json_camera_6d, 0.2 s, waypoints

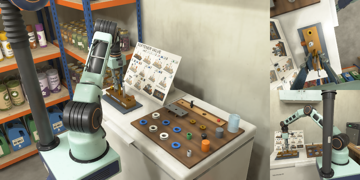R -94 -31 1506, 7 88 47, -81 33 -50, 25. Base. Camera 784, -7 -88 -46
{"arm": {"position": [-0.094, -0.031, 1.506], "rotation": [0.589, 0.340, -0.733, -0.805, 0.326, -0.496], "gripper": 0.025}, "base": [0.000, 0.000, 0.000]}

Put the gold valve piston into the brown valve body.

{"arm": {"position": [-0.094, -0.030, 1.506], "rotation": [0.589, 0.341, -0.732, -0.805, 0.326, -0.496], "gripper": 0.033}, "base": [0.000, 0.000, 0.000]}
